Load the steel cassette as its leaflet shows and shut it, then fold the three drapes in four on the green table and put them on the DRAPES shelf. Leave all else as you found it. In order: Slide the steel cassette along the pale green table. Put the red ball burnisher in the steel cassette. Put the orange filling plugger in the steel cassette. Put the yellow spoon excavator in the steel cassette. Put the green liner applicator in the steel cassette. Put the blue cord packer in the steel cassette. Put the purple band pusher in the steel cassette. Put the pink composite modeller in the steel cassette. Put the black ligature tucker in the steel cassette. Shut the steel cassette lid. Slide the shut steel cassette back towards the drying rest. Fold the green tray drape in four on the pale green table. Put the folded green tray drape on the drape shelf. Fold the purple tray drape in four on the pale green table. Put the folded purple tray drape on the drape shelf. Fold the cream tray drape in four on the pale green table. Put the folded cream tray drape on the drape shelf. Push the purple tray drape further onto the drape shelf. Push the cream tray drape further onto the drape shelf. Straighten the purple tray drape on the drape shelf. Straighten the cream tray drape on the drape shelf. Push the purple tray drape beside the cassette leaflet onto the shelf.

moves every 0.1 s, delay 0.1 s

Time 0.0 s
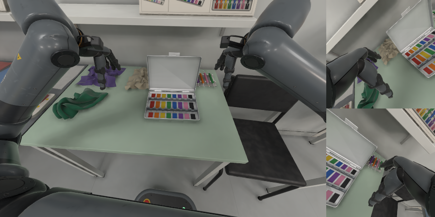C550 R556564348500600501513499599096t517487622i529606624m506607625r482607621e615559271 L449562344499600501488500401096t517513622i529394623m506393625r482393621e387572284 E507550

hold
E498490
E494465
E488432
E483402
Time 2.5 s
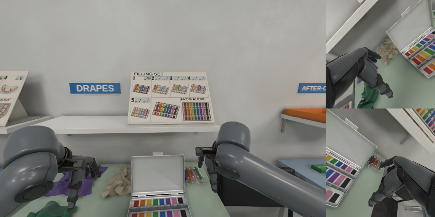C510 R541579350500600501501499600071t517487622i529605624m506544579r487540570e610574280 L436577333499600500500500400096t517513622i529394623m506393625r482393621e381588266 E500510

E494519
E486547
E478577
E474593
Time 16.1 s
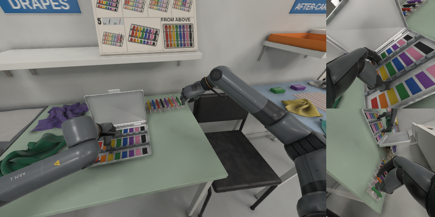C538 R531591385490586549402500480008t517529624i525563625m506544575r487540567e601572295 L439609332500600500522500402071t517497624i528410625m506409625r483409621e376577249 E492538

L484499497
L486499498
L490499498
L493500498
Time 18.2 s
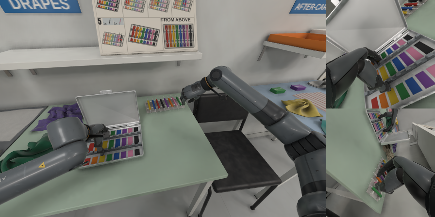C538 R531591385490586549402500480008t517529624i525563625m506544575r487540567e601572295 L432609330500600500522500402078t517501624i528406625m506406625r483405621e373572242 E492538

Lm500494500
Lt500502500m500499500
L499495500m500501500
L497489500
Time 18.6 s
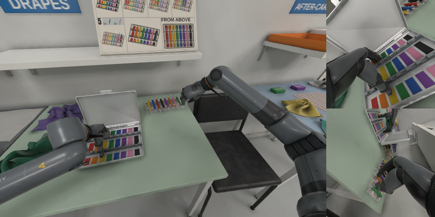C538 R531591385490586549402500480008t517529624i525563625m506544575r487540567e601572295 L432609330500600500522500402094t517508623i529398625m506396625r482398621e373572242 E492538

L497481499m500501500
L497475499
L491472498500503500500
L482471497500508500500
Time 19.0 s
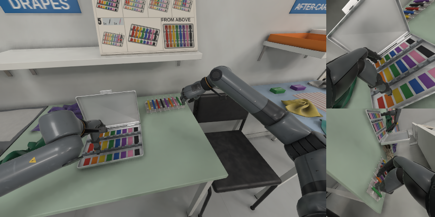C538 R531591385490586549402500480008t517529624i525563625m506544575r487540567e601572295 L431601330501600500522500402094t517509623i529398625m506398625r482398621e372568242 E492538

L476478496500512500500
L473486495500514500500
L472492495500515500500
L472493495500516500500e500500474
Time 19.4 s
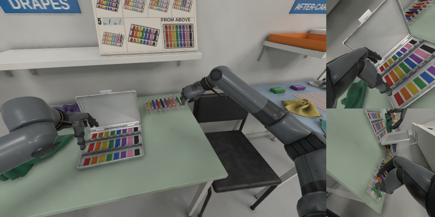C538 R531591385490586549402500480008t517529624i525563625m506544575r487540567e601572295 L422592328500600500505500400094t517509623i529398625m506398625r482398621e370557230 E492538

L471493495500516500500
L471493494500515500500
L471493495500515501500
L472493495500516501500
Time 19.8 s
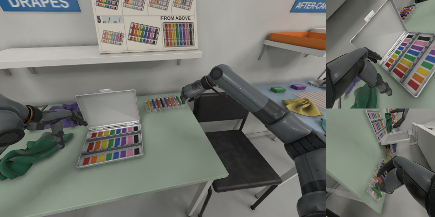C538 R531590385490586549402500480008t517529624i525563625m506544575r487540567e601572295 L410588326501600500482500402094t517509623i529398625m506398625r482398621e370560220 E492538

L472493495500516500500
L472494495500516500500
L472494495500516501500
L472493495500516501500
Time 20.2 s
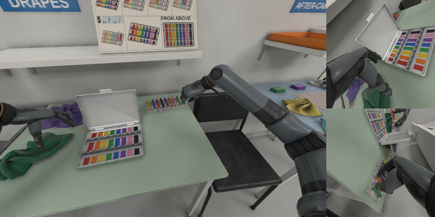C538 R531590385490586549402500480008t517529624i525563625m506544575r487540567e601572295 L397585324501600500459501409094t517509623i529398625m506398625r482398621e371566219 E492538

L472493495500516500500
L472493495500515500500
L475494495499514501500e499493508
L479495496499512501500e499491508
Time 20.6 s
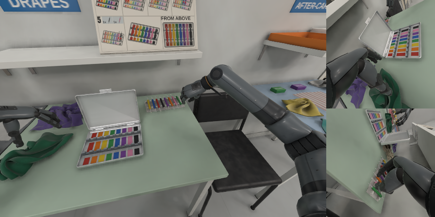C538 R531590385490586549402500480008t517529624i525563625m506544575r487540567e601572295 L385582322501600501438501421094t517509623i529398625m506398625r482398621e371567221 E492538

L485496497500509500500
L489498498500506500500
L494499499
hold
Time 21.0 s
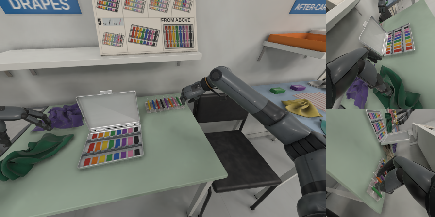C538 R531592385490586549402500480008t517529624i525563625m506544575r487540567e601572295 L378582320500600500427501431094t517509623i529398625m506398625r482398621e371566224 E492538

hold
R496500501500501501500t500502500i500498500
R491501503
R486501504499502502500
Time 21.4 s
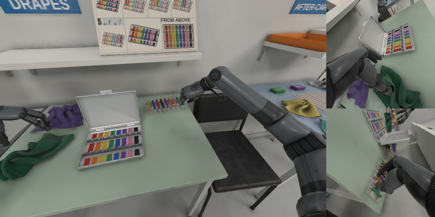C538 R530592386490586549402499481007t517530624i525562625m506544575r487540567e601572295 L377581320500600500427500431094t517509623i529398625m506398625r482398621e370566225 E492538

R481501505499503503500
R476502507499504503500 L500500500500501500500
R473502508499504504500
R471503509500504504500 L499500500500500500500
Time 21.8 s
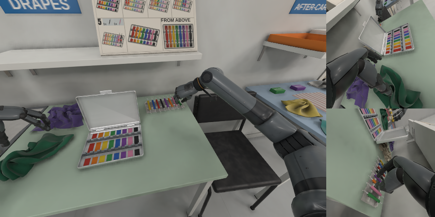C538 R521592388489587548401495486005t517531624i525561625m506544575r487540567e596574299 L377581320500600500427500432094t517509623i529398625m506398625r482398621e371566225 E492538

R470503508500505504500
R471502508499505504500 L500499500
R471502508499504505500
R471504509499504505500
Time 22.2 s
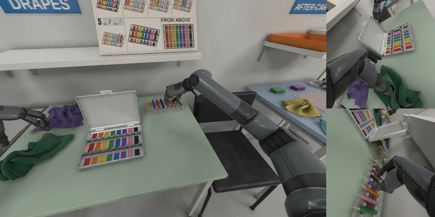C538 R508593392486587547401488493005t517531624i525561625m506544575r487540567e589576303 L377581320500600500427500432094t517509623i529398625m506398625r482398621e371566225 E492538

R473506510500504504500
R475508513500504503500
R477511514
R482512514500501501500
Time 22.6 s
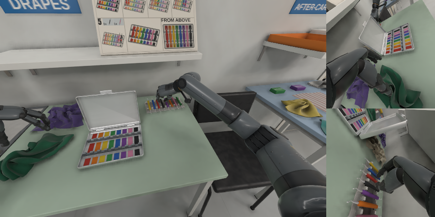C538 R496597397484587547401483498005t517531624i525561625m506544575r487540567e580578307 L377581320500600500427500432094t517509623i529398625m506398625r482398621e371566225 E492538

R488512512
R492509509
R495506506
R497503503501500500500
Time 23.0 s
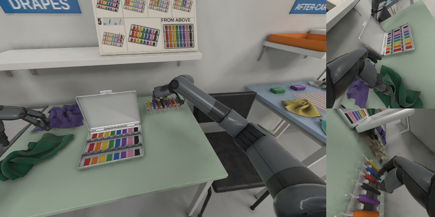C538 R491602402484587547402482499005t517531624i525561625m506544575r487540567e572578310 L377581320500600500427500432094t517509623i529398625m506398625r482398621e371566225 E492538

hold
R500500500
hold
Rt500502500i500499500
R500502501
R500504502
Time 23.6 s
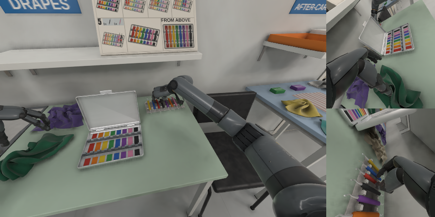C538 R491602403484587547402483499005t517531624i525561625m506544575r487540567e571579310 L377581320500600500427500432094t517509623i529398625m506398625r482398621e371566225 E492538

R500505502
R500505502
R500505501
R500505500
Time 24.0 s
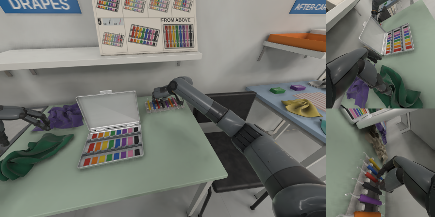C538 R491604404484587547402483499003t517533624i525560625m506544575r487540567e570579310 L377581320500600500427500432094t517509623i529398625m506398625r482398621e371566225 E492538

R500505500
R500503500
hold
R501500500
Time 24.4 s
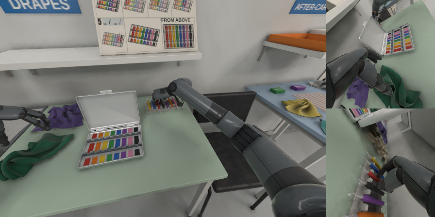C538 R491606404484587547402483499002t517533624i525560625m506544575r487540567e570580310 L377581320500600500427500432094t517509623i529398625m506398625r482398621e371566225 E492538

hold
hold
hold
Rt500505500i499494500
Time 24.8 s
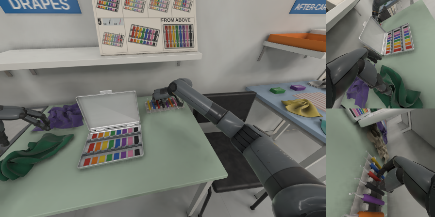C538 R491606404484587547402483499002t517533624i525560625m506544575r487540567e570580310 L377581320500600500427500432094t517509623i529398625m506398625r482398621e371566225 E492538

hold
Rt500506500i499493500
Rt501504499i500495498m500500499
Rt501507497i499491496m500500497r500500498
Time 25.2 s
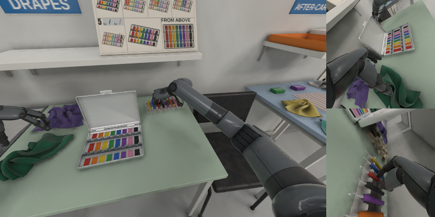C538 R491606404484587547402482499000t516535624i524558626m506544575r487540567e570580310 L377581320500600500427500432094t517509623i529398625m506398625r482398621e371566225 E492538

R500501500t502511495i499488494r500500497
Rm500500497
Rt503512497i499488496m500500497r500500497
Rt503512497m500500497r500500497
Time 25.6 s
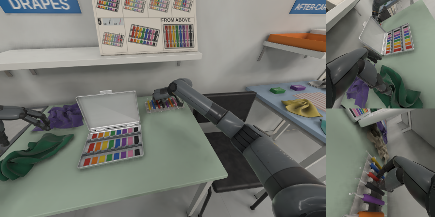C538 R491606404484587547402483499000t516536623i524556625m506544572r487540564e570580310 L377581320500600500427500432094t517509623i529398625m506398625r482398621e371566225 E492538

Rm500500497r500500497
hold
R500499500i499488495m500500497r500500497
R500497500
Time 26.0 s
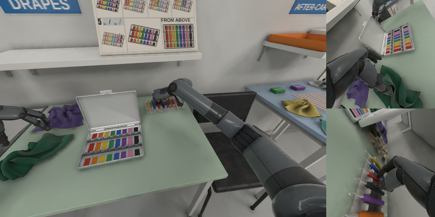C538 R491606404484587547402483499000t516536624i524557626m506544569r487540561e570580310 L377581320500600500427500432094t517509623i529398625m506398625r482398621e371566225 E492538

R500494500m500500497r500501497
R500491500
R500489499m500500497
R500487498m500501498r500501499
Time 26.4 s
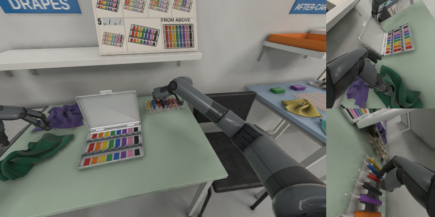C538 R491603404484587547402482499000t515536624i524556625m506544565r487541558e570579310 L377581320500600500427500432094t517509623i529398625m506398625r482398621e371566225 E492538

R500490497
R500495498
hold
hold
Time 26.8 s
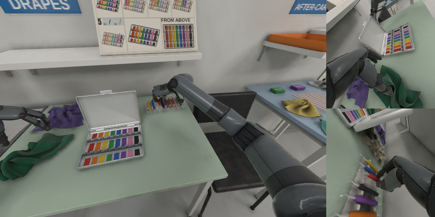C538 R491600403484587547402483499000t515536624i524556625m506545564r487542557e571578311 L377581320500600500427500432094t517509623i529398625m506398625r482398621e371566225 E492538

L500501500
R500501500e502496500
Re502494499 Le500495498
R501500500e501493498 Le501492497
Re500491497 Le501491496
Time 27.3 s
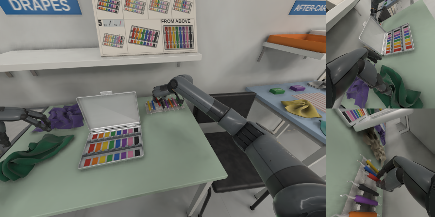C538 R491602403484587547402483499000t515536624i524556625m506545564r487542557e572578310 L377583320500600500427500432094t517509623i529398625m506398625r482398621e371567224 E492538

Re499490497 Le502490496
Re499489497 Le502489496
Re499488497 Le502489496
Rt505512497r500501499e498488497 Le502489496
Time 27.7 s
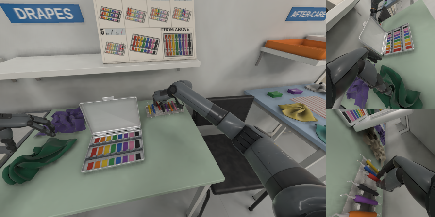C538 R491609403484587547402483499000t515536624i524556625m506545564r487542557e571581310 L377591320500600500427500432094t517509623i529398625m506398625r482398621e371570223 E492538

Re498489497 Le502488496
Re498489497 L501500499e502489497
R500499500e499491498 Le502492497
R500499499e499493498 Le501493498
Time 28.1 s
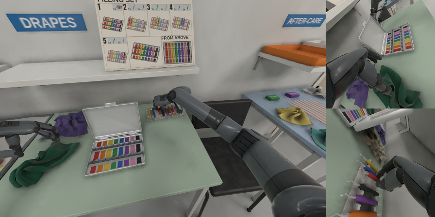C538 R491618403484587547402483499000t517536624i524556625m506545564r486543556e570584308 L377599320500600500427500432094t517509623i529398625m506398625r482398621e372573222 E492538

Re500496499 L500499500
R500499500
hold
hold
hold
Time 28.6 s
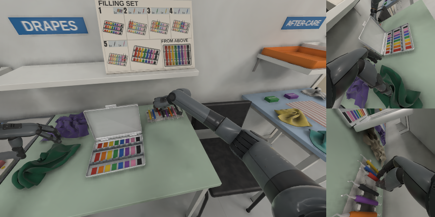C538 R491620403484587547402483499000t517536624i524556625m506545564r486543556e570584308 L377601320500600500427500432094t517509623i529398625m506398625r482398621e372573221 E492538

R501498493500501500500
R502498486500502500500
R502498478500502500500
R503497471500503500500
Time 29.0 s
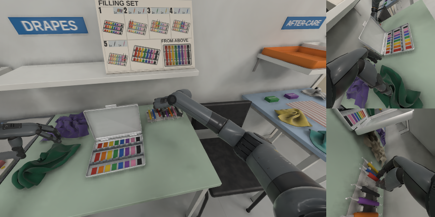C538 R492619399485587548402483501000t517536624i524556625m506545564r486543556e573586306 L377601320500600500427500432094t517509623i529398625m506398625r482398621e372573221 E492538

R504496463499504500500
R504495456499505500500
R503495454499505500500
R502495454499504500500
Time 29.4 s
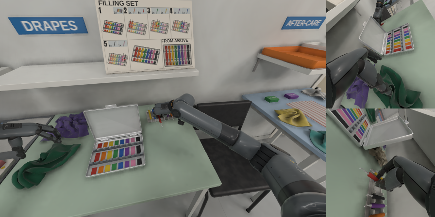C538 R493617382489587548402483508000t517536624i524556625m506545564r486543556e584590299 L377601320500600500427500432094t517509623i529398625m506398625r482398621e372573221 E492538

R499496455500503500500
R497497455500502500500
R494497455
R491498455
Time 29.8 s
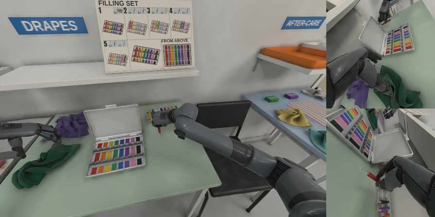C538 R493616362491587549402483512000t517536624i524556625m506545564r486543556e592595289 L377601320500600500427500432094t517509623i529398625m506398625r482398621e372573221 E492538

R487499456499500500500
R482499459
R473499467
R464500474
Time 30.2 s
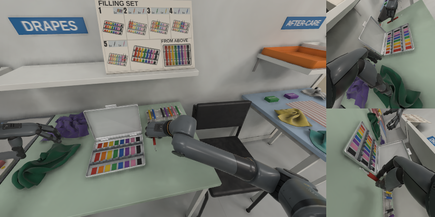C538 R486615344491587548402483512000t517536624i524556625m506545564r486543556e592601283 L377601320500600500427500432094t517509623i529398625m506398625r482398621e372573221 E492538

R458500482
R456501488
R455500489t503512496i499489496
R456500489
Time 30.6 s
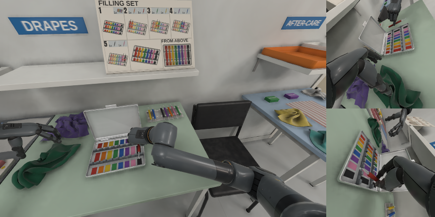C538 R468615337491587548402483512000t517536624i524556625m506545564r486543556e578607287 L377601320500600500427500432094t517509623i529398625m506398625r482398621e372573221 E492538

R456500489
R456501489
R456501489
R456501489
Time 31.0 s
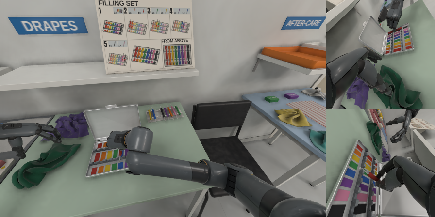C538 R448616332491587548402483512000t517536624i524557625m506545564r486543556e561608292 L377601320500600500427500432094t517509623i529398625m506398625r482398621e372573221 E492538

R456503490e466488512
R458506491e472477519
R464508493e475482513
R470509495
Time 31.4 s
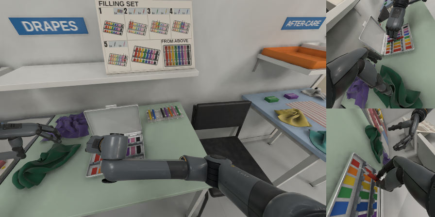C538 R429618328491587548402483513000t517536624i524557625m506545564r486543556e545604297 L377601320500600500427500432094t517509623i529398625m506398625r482398621e372573221 E492538

R479508497
R486506498
R493504499
hold
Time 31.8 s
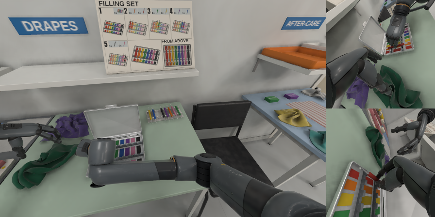C538 R420621327491587548402483512000t517536624i524557625m506545564r486543556e536601297 L377601320500600500427500432094t517509623i529398625m506398625r482398621e372573221 E492538

hold
hold
R500499500501500500500
R500500500
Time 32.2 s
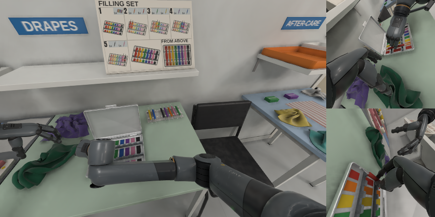C538 R420621327491587548402483512000t517536624i524557625m506545564r486543556e536601297 L377601320500600500427500432094t517509623i529398625m506398625r482398621e372573221 E492538

R501502501501498500500
R501504502501496501500
R501505502501497501500
R500505501
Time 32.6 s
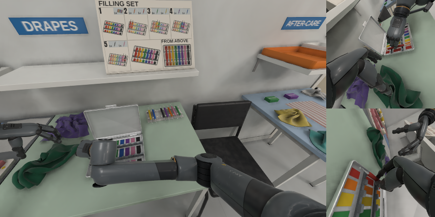C538 R420622327488586549402482509000t517536624i524557625m506545564r486543556e537602297 L377601320500600500427500432094t517509623i529398625m506398625r482398621e372573221 E492538

R500505500
R500506500
R500505500
R500504500
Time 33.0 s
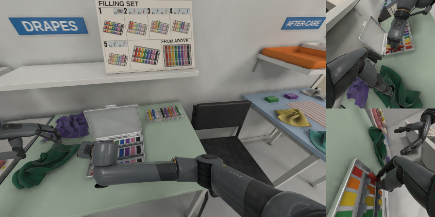C538 R420625328488586549402482508000t517536624i524557625m506545564r486543556e538602297 L377601320500600500427500432094t517509623i529398625m506398625r482398621e372573221 E492538

R500503500
R500503500
R500502499
hold
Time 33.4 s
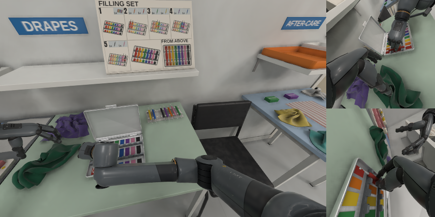C538 R420626328488586549402482508000t516536624i524557625m506545564r486543556e538603296 L377601320500600500427500432094t517509623i529398625m506398625r482398621e372573221 E492538

hold
R500500500
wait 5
R501500501t502507498i499493498
Rt500501500i500499500
Rt500499500i500501500
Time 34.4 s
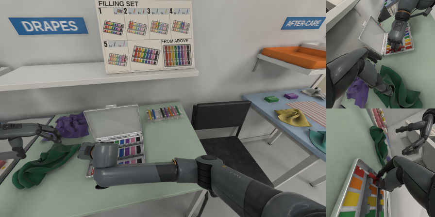C538 R420626327488586549402482508000t516536624i524557626m506545564r486543556e538603296 L377601320500600500427500432094t517509623i529398625m506398625r482398621e372573221 E492538

Rt500498500i500501500
Rt500498500i500502500
R500500500t500497500i500502500
Rt501496500i501504499m500499503r500499503
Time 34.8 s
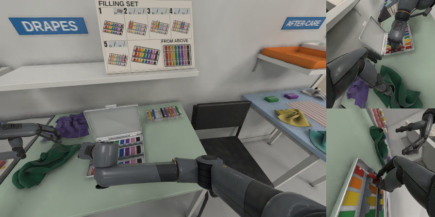C538 R420626328488586549402482508001t516534624i525559626m506545564r486543556e538603296 L377601320500600500427500432094t517509623i529398625m506398625r482398621e372573221 E492538

Rt501497500i500503499m500499507r500498506
Ri500501499m500498507r500498507
Rm500500506r500498506
Rm500500505r500499505
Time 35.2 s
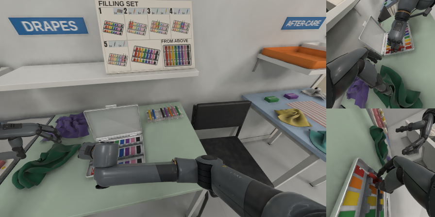C538 R420626328488586549402482508006t516531624i525562625m506543570r487541561e538603296 L377601320500600500427500432094t517509623i529398625m506398625r482398621e372573221 E492538

Rt500501500r500500503
hold
hold
R500497499
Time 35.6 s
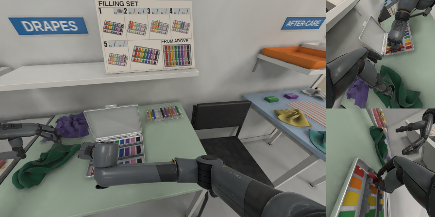C538 R420626328488586549402482508005t517531624i525562625m506543574r487540566e538603296 L377601320500600500427500432094t517509623i529398625m506398625r482398621e372573221 E492538

R500493499
R500487500
R501484501
R508485502
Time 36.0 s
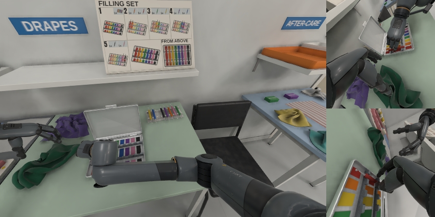C538 R420622327488586549402482508005t517531624i525562625m506543574r487540566e537602297 L377601320500600500427500432094t517509623i529398625m506398625r482398621e372573221 E492538

R517486505
R530490509
R541495511
R547497512
